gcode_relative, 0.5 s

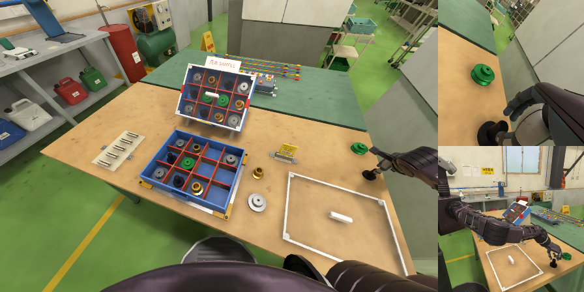R 387 -588 55, 5 -9 -99, 56 -82 11, 23, tips 13 22 105, 20 57 105, 5 57 105, -8 34 55, -18 33 50. Base. Head 0 52. Camera 125 -4 528, 62 0 -79, 0 -100 0

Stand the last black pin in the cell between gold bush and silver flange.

G91 G1 X0.3 Y0.7 Z-11.5 A0.0 B0.0 C0.0 S0.5
M100 (thumb) 0.1 2.2 -0.4
M100 (index) 0.0 -6.0 0.1
M100 (middle) 0.0 -1.8 0.1
